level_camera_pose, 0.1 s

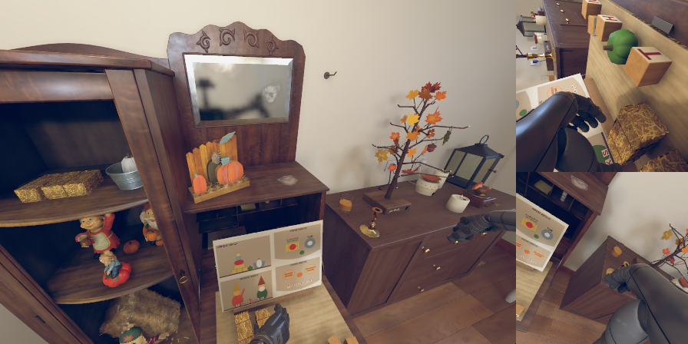R 417 281 203, 0 100 0, -7 0 100, 96, tips 15 -12 123, 21 106 124, 4 106 125, -13 107 122, -28 104 102. L 31 690 283, -29 70 65, -94 -9 -32, 60, tips 16 -9 125, 21 -84 126, 4 -84 126, -12 -84 122, -27 -86 109. Base. Camera 768, 0 44 90, 100 0 0
R604570301500600500493500600096t500500500i500500500m500500500r500500500l500500500 L508673321471570565406491468060t500500500i500500500m500500500r500500500l500500500 B500500500

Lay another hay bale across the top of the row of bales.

L507673321471570565406491468060
